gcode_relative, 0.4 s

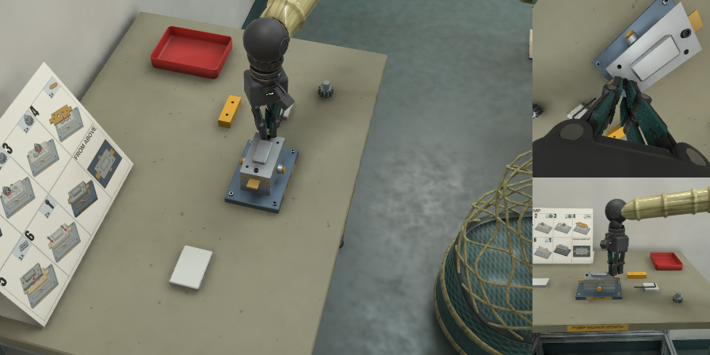R 844 10 95, 0 0 -100, 97 22 0, 9. Camera 931 1039 1132, -6 -65 -76, -100 8 0

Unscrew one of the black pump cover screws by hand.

G91 G1 X-6.0 Y-1.1 Z0.6 A-0.1 B-0.5 C-16.3 S23.8
